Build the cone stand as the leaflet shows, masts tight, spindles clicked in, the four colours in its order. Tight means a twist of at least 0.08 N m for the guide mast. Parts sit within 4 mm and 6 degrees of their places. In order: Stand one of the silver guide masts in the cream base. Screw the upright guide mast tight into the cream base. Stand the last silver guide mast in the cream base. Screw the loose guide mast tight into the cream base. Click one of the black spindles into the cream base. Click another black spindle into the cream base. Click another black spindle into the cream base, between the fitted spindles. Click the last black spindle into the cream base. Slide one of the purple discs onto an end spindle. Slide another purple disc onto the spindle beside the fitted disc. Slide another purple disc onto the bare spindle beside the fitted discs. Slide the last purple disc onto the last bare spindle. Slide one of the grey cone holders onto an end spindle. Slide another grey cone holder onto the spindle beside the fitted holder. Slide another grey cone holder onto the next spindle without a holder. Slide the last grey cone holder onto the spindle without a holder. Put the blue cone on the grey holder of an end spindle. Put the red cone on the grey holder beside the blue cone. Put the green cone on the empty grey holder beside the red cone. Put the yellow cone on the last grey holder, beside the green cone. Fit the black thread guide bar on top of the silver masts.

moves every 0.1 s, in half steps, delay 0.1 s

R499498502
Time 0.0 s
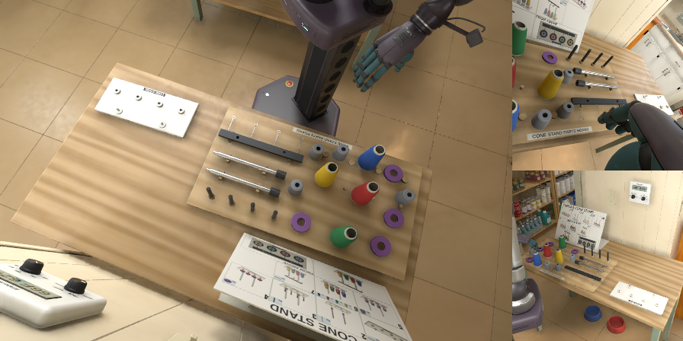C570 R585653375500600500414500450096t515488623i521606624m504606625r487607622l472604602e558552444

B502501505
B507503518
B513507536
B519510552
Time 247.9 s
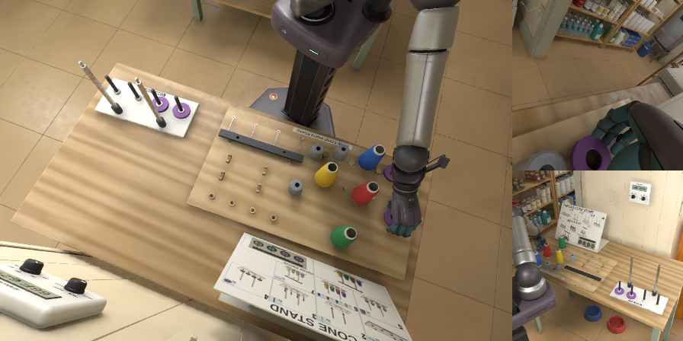C570 R608705293500600498527499404051t515513624i521579625m504579625r488573622l472574609e587591382

R490400511
R483380516
R467368523e500428568
R452368536e485422571
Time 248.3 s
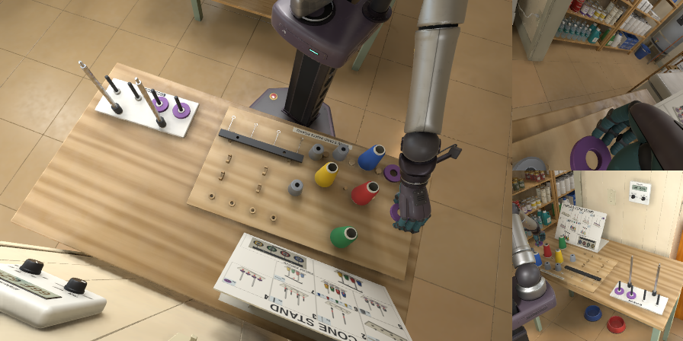C570 R605689295500600498527498404051t515513624i521579625m504579625r488572622l472574609e587582390

R432378548502498501500e465420570
R415396559e447418567
R400418569e431422563
R390438575e419428559
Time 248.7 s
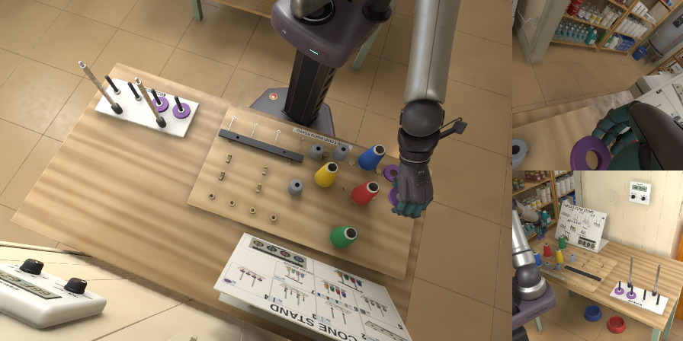C570 R593671303500600498528498404051t515513624i521579625m504579625r488572622l472574609e580568401

R383460581e410436554
R379476583500498500500e408446551
R377490587
R375496586
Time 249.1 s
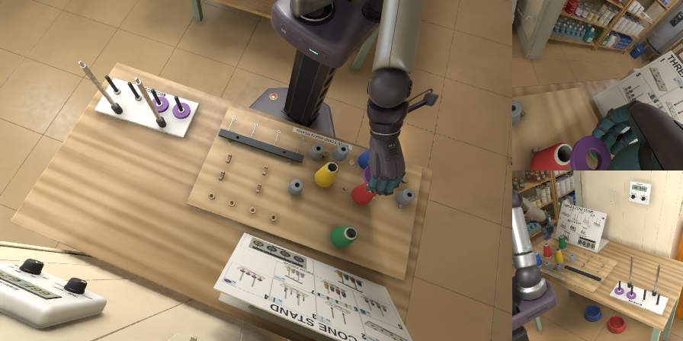C570 R575666315500600498529498404051t515513624i521579625m504579625r488572622l472574609e565558410

R375500586
R375500586
R377502587
R376502588e453482545
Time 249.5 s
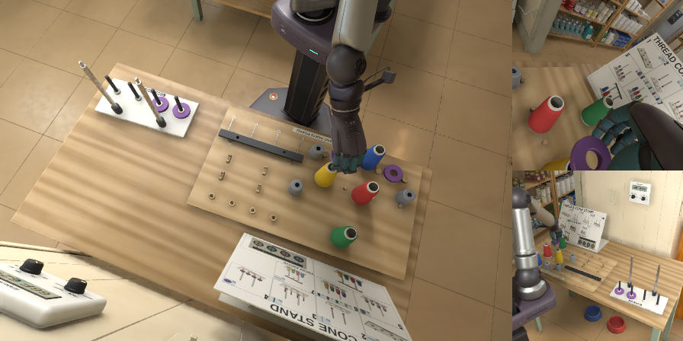C570 R557666327500600498529498404051t515513624i521579625m504579625r488572622l472574609e554554416

R376504588500498500500e465486540
R375502586
R375502586
R375502586
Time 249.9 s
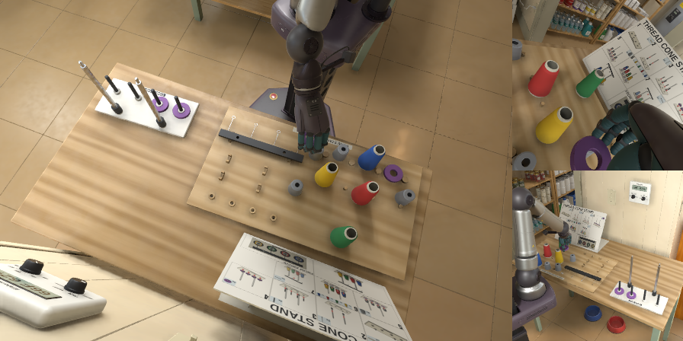C570 R535667341500600498530498404051t515513624i521579625m503579625r488572622l472574609e546551424

R375502586502498501500
R377504587
R375502586
R375502588
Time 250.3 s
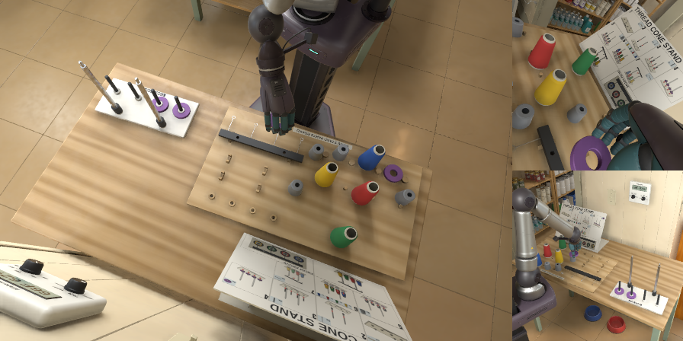C570 R515667355500600498530498405051t515513624i521579625m503579625r488572622l472574609e542551426

R374502585
R373502582e460512468
R370502578500498500500e454518460
R369502576
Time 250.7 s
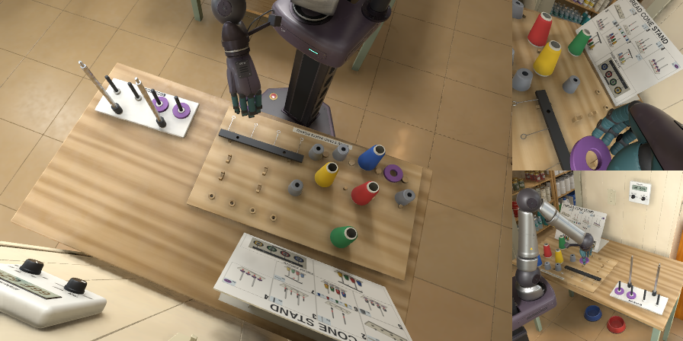C570 R495667367500600498531498405051t515513624i521579625m503579625r488572622l472574609e536552422

R368502570
R365502567
R364502561
R361502558
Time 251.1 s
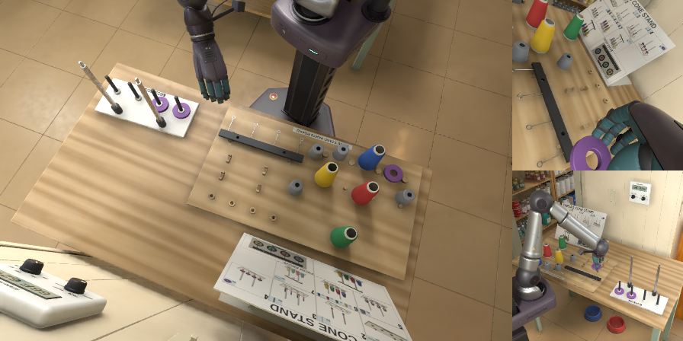C570 R474668377500600498531498405051t515513624i521579625m503579625r488572622l472574609e525557416

R359502552e404550463
R359502548500498500500e402556466
R358504542
R356504537
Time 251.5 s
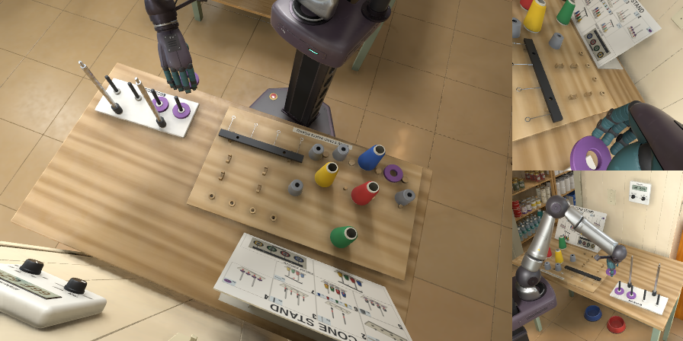C570 R451668385500600498532498405051t515513624i521579625m503579625r488572622l472574609e509565410

R355506534
R354508532
R355516530e394590507
R359526527e393600514
